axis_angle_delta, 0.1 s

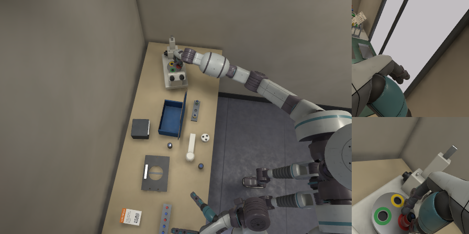R 730 -825 101, 1 0 -100, 39 -92 0, 0, tips 6 44 153, 37 69 155, 9 56 87. L 689 180 578, 78 -42 -47, -47 -88 1, 119, tips 21 14 152, 30 -130 154, 6 -130 154. Base. Camera 709 176 1518, 2 -38 -92, -100 -2 -2

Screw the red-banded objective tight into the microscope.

right position: 0.0 0.0 0.0; thumb: 1.0 0.5 -0.1; index: -0.5 -0.5 -0.3; middle: 0.0 0.0 -0.1
left position: 0.0 0.0 0.0
base: 0.0 0.0 0.0
